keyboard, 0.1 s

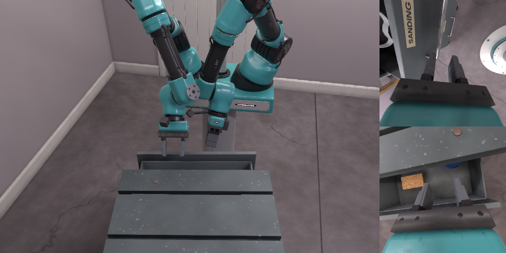R -77 804 845, -4 73 -68, -100 -1 5, 46. L 54 884 983, -22 87 -45, 3 46 89, 29. Camera 992, -2 63 77, 100 3 0

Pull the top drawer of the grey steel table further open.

L> f1
